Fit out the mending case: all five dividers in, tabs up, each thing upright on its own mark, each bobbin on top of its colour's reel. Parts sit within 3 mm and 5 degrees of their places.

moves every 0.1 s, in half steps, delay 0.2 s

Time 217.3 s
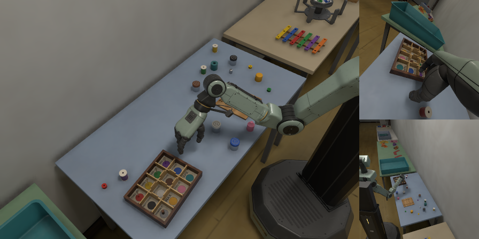C550 R507732416498600497417497444041t520516649i520598650m508553589r487548580e603718428

R548510558502524499500t500500499i500498500m500500501r499500500
R550510557503524496500t500502500i500496500m500500501r500500501
R549510555503524496500t500506500i500494500m500499500r500500499
R548510558502524499500t500500501i500499500m499500500r501500500
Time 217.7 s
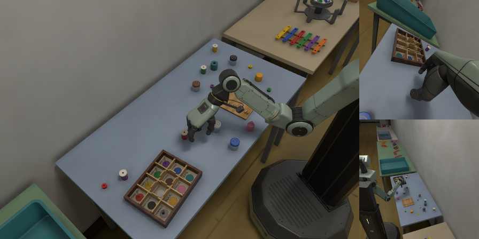C550 R518734429499600498408498460038t520517648i520595650m508553590r486548580e614723430

R548512558502524499500t500499500
R547510556503524496500m500500501r500500501
R546510554503524496500
R538508543502518499500
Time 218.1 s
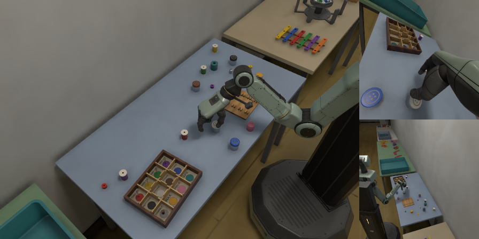C550 R528736440499600499403499476036t519518649i520594650m507553590r487548579e625726430

R526506531502512499500
R513502516502506499500
hold
hold
